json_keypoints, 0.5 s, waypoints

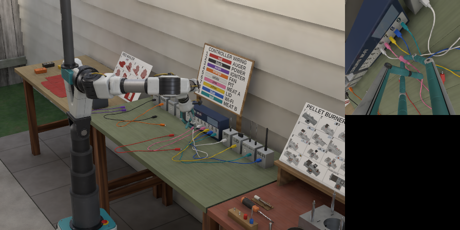R 600 -196 92, 40 14 -91, -86 -30 -42, 38, tips 0 53 154, 9 5 201, -11 6 201. Base. Camera -840 -2488 1330, 45 80 -40, 87 -50 0
{"arm": {"points": [552.4, -212.8, 201.1, 624.9, -187.2, 104.5, 575.2, -204.5, 80.1], "thumb": [0.0, 53.2, 154.5], "index": [9.4, 5.3, 201.1], "middle": [-10.7, 6.1, 201.4]}, "base": [0.0, 0.0, 0.000]}

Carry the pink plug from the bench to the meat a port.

{"arm": {"points": [574.5, -417.8, 196.8, 644.0, -406.9, 97.2, 605.8, -413.3, 79.0], "index": [-6.3, 4.1, 196.0], "middle": [5.1, 4.8, 196.4]}, "base": [-0.1, 0.0, 0.000]}
